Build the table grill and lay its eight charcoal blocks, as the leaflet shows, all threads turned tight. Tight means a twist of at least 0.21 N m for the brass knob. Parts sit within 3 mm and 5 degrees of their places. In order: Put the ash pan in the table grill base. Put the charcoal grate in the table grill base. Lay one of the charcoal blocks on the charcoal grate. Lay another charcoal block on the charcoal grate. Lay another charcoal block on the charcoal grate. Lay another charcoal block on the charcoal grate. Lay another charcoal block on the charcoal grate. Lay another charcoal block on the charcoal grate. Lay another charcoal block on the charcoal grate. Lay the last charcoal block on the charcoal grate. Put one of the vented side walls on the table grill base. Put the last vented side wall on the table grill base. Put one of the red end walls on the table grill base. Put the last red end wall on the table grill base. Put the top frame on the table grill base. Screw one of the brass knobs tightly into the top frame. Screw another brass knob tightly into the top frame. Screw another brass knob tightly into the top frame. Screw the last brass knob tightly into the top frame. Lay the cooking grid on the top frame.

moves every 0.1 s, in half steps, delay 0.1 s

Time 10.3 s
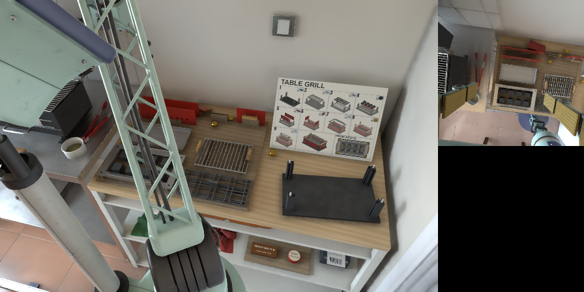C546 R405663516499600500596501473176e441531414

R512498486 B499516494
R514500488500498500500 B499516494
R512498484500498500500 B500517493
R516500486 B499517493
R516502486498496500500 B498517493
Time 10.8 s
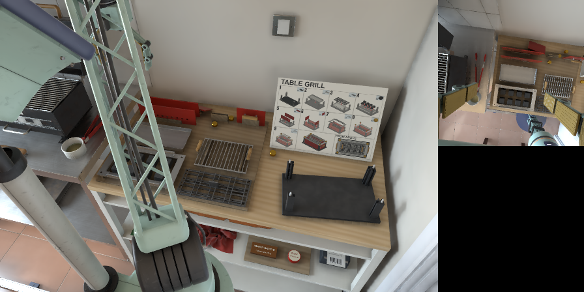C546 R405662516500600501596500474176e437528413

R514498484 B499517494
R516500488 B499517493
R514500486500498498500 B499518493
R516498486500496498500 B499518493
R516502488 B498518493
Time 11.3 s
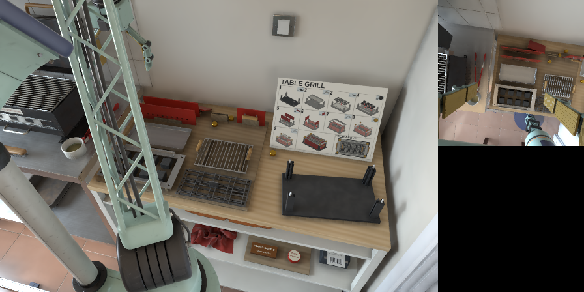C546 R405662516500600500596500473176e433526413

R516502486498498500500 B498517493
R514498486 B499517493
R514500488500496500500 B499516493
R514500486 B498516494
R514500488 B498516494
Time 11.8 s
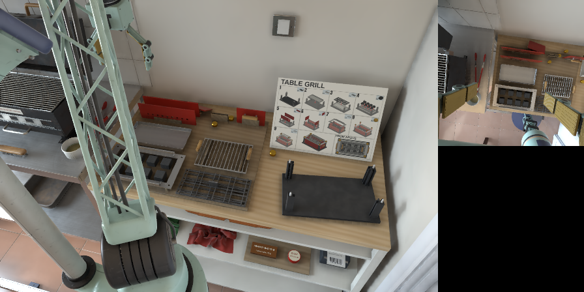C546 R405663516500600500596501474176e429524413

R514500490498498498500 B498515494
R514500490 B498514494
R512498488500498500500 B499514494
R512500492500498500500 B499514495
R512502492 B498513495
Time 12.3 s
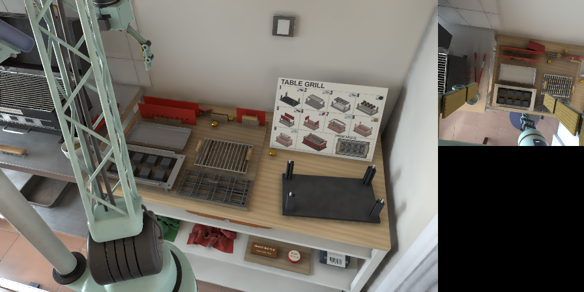C546 R405662516500600500596500473176e424523413

R510500492500498500500 B498512495
R510498492500498500500 B499511496
R510498494500498500500 B499509496
R508500494 B498508497
R508500494500498498500 B498508497
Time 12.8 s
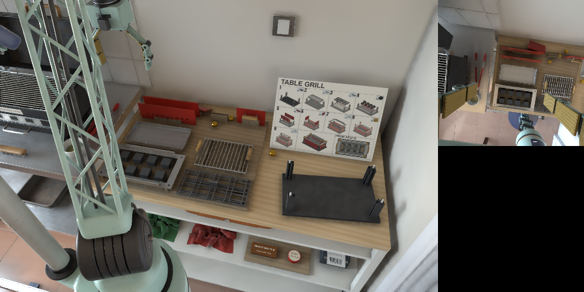C546 R405663516499600500596501474176e421522413

R504500496 B499507497
R504500496 B500506497
R506500496 B500505498
R504502498 B499504499
hold
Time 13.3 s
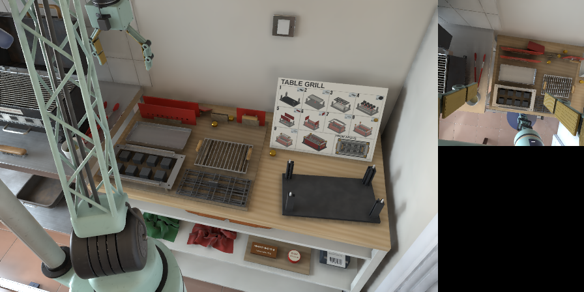C546 R405662516500600500596500473176e419521413

B500501499
hold
hold
R500498498
hold
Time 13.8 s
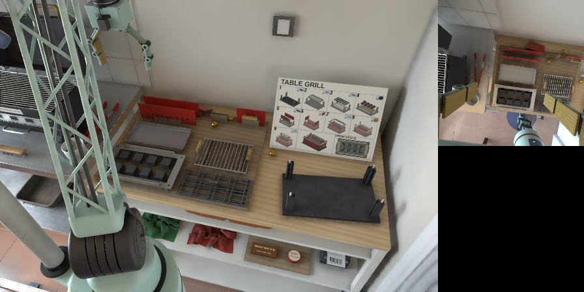C546 R405663516500600500596500473176e419521413

R500500500
hold
hold
hold
R520492496500502500500
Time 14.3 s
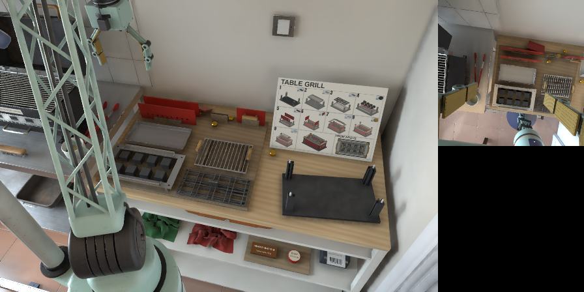C546 R405663516500600500596500473176e419521413

R542486491500506500460
R570484473500512500460
R591488459500518500460
R605492445500524500460
R611496440500528500460
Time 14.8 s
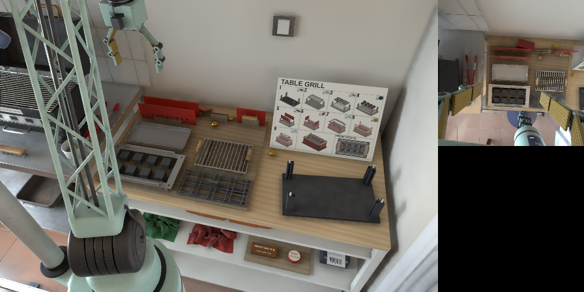C546 R421660510500600501593501463153e425518407

R611500436498528498460
R613502434498528496460
R611504434498528496460
R609506433496528496460
R609510431496528496460
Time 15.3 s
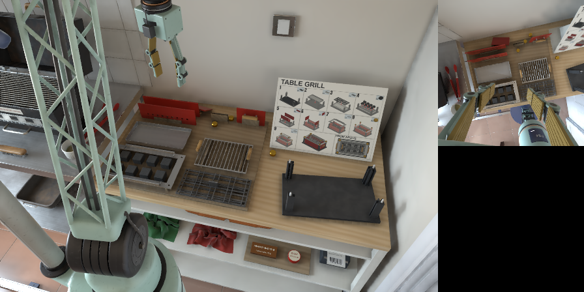C546 R451660493498600502580502441088e436513394

R609512433496528496460
R609512431496528496460
R609516431496528494460
R607518431496528494462
R607520429498528494500
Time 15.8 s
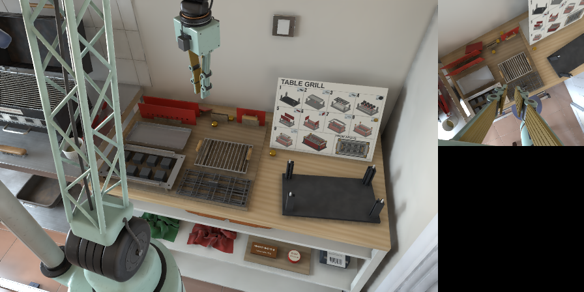C546 R480664475498600501562502422016e445511385

R607524431498528494500
R605526429496528496500
R605528431496528496500
R605532431496526494500
R601536429496526494500
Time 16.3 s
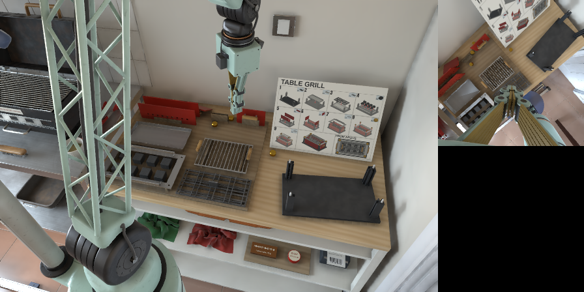C546 R508670457497600502540503409000e455511380

R601540429496526494500
R601546431496526494500
R599548431496524494500
R595556433496524494500
R591562433496522494500
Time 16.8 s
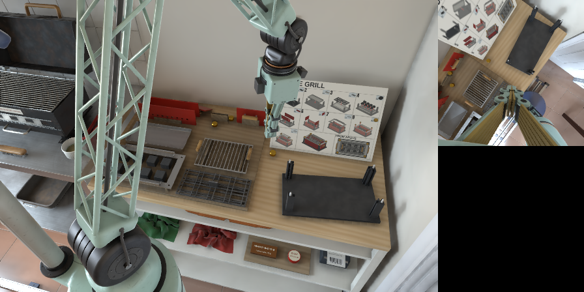C546 R534682438497600502518502402000e471515380

R587570435496520494500
R581578439496518494500
R571590445496514494500
R559598451496510494500
R543596461496506494500
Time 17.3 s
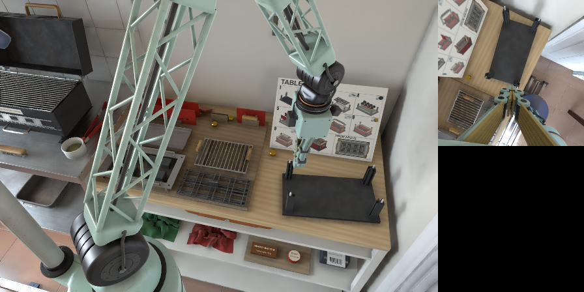C546 R555703422498600501502501400000e493523382

R526586470
R512568482498502496500
R506552490
R502534496
R500520498
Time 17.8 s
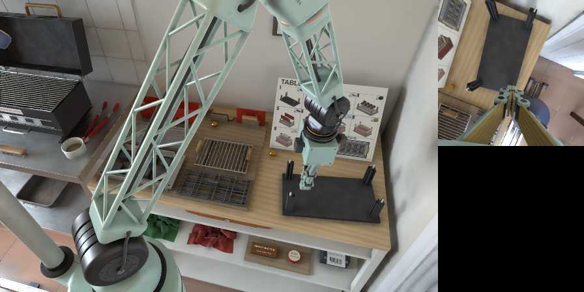C546 R560721416498600500499500400000e510534387

R498510498
hold
hold
hold
hold
hold
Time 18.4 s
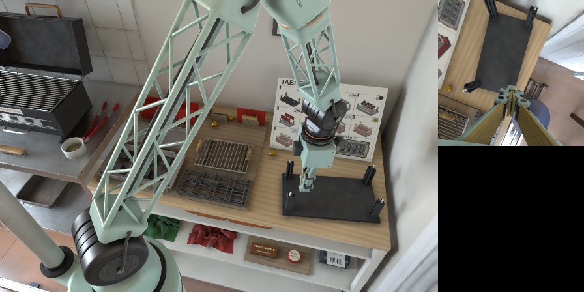C546 R560723416499600500499500400000e511535388

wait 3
R500514500
R498530502
R498542502
R498544500500500498500
R500540500
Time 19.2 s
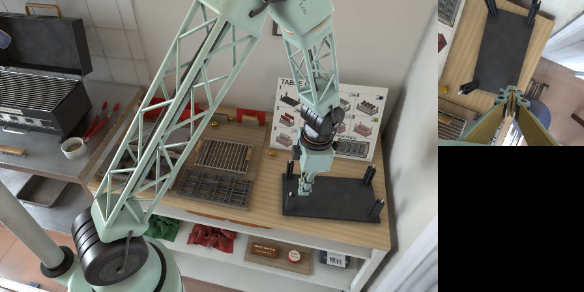C546 R560730416499600500499500400000e515538391

R500534502
R496526500
R490522500
R482512500
R478506500
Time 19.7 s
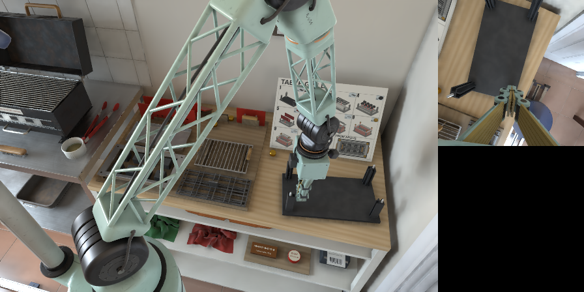C546 R558738416500600500499500400000e520543394

R476502500
R468500498
R458502497
R452502497
R452504497
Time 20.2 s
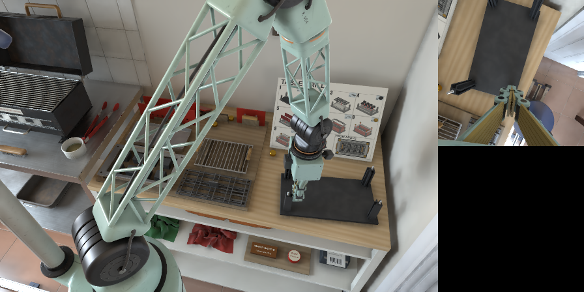C546 R554738417501600500499500400000e519543395

R454504497
R454504495
R456502495
R462502495
hold
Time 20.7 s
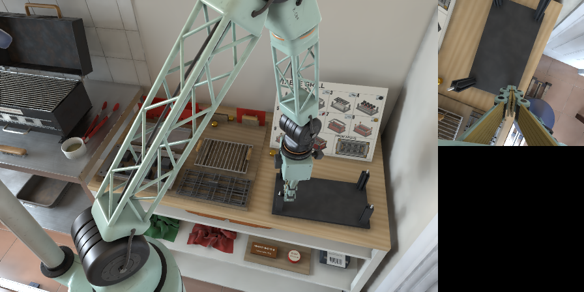C546 R548738417501600501498501400000e515541397

R488504496
R500504496
R502502496
hold
hold
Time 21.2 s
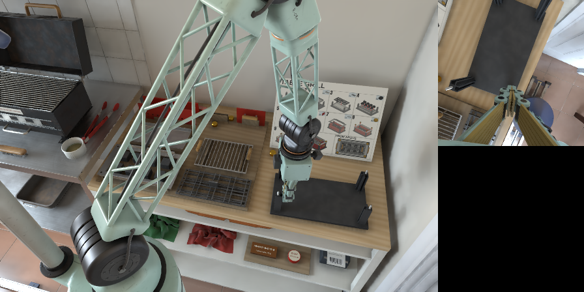C546 R547738417500600500499500400000e516541397

hold
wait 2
R500476500
R500450500
R500436500
R500442502
